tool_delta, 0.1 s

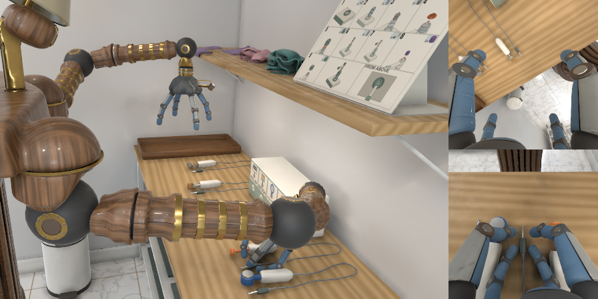R 131 732 1007, -61 77 -20, 29 45 84, 42, tips 0 -33 178, 32 0 178, 1 29 177, -29 -1 177. L -140 412 1500, 0 100 0, 49 0 -87, 195, tips 0 110 179, 110 0 179, 0 -110 179, -110 0 179. Base. Camera 1559, 2 34 94, 100 -5 0

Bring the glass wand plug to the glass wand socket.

R498502506500500500489t500507497i489500496m499492497r508501497 L500500500500500500500 B500500500
